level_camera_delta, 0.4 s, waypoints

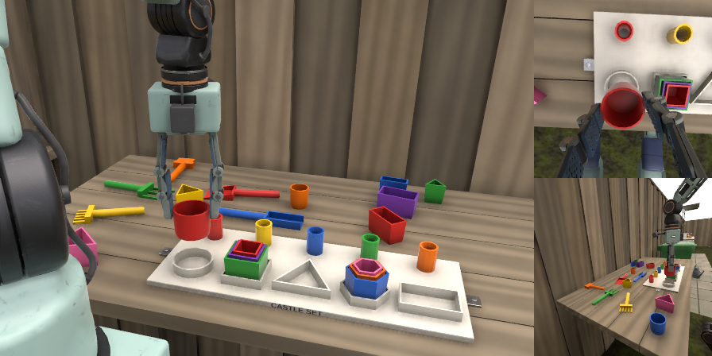R -113 317 647, -1 100 -1, 100 1 5, 57. Base. Camera 1202, 0 39 92, 100 -1 0

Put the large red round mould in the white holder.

R499540502501500500495 B500500500
